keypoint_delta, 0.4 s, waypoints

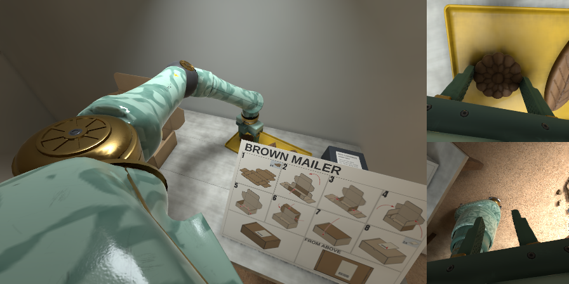R 387 376 -167, 1 100 0, 54 0 -84, 45. L 159 538 565, 10 99 9, 65 1 -76, 75. Base. Head 57 45. Camera 558, 0 70 71, 100 0 0

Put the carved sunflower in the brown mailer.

R500500500 L500486499489499514511499488
